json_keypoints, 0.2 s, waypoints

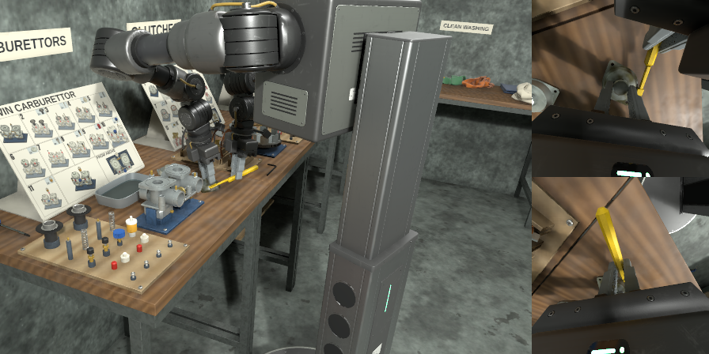R 388 -31 888, 1 11 -99, -99 12 1, 13. L 433 46 885, -2 -22 -98, -99 13 -1, 27. Base. Camera -513 842 1428, 61 -68 -40, -73 -68 6
{"right": {"points": [387.6, -43.6, 1007.5, 404.7, -32.5, 888.1, 372.1, -28.6, 888.3]}, "left": {"points": [435.0, 72.3, 1001.8, 409.3, 49.0, 884.6, 455.7, 42.9, 885.0]}, "base": [0.0, 0.0, 0.000]}

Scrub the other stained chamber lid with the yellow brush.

{"right": {"points": [386.5, -58.9, 1009.4, 398.2, -47.9, 890.1, 378.4, -45.3, 890.0]}, "left": {"points": [434.3, 72.3, 1001.5, 421.0, 47.3, 884.4, 441.1, 44.7, 884.4]}}
